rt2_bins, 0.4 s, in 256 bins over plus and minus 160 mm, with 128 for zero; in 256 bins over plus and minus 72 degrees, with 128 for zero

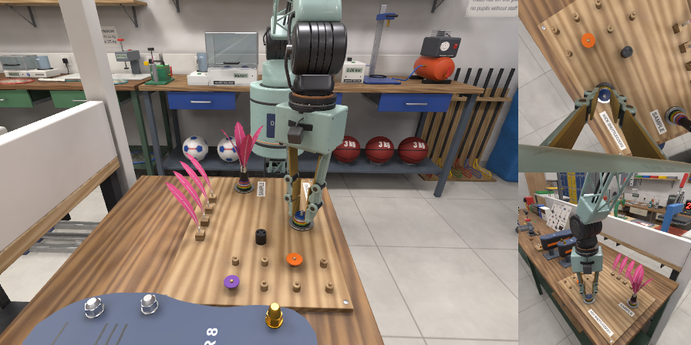R 855 16 45, 0 0 -100, -60 -80 0, 30. Camera 1383 -77 411, -89 -1 -46, -2 100 0

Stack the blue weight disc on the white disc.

0 128 128 128 128 128 128 190
